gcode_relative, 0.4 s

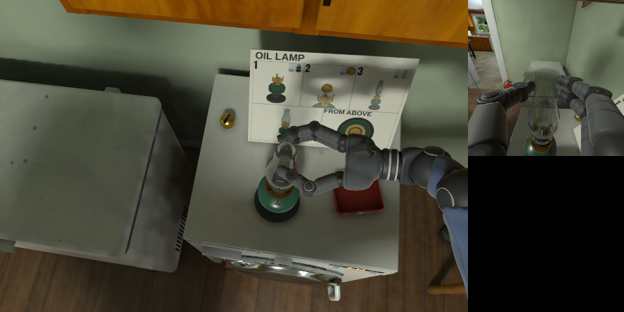R 817 -220 368, -13 97 -18, 99 13 -1, 39, tips 0 -32 176, 15 28 178, -15 31 178. Camera 541 -243 1113, 31 16 -94, 30 -95 -6

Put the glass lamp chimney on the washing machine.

G91 G1 X-17.0 Y-35.4 Z20.3 A0.2 B-0.2 C-5.5 S24.0
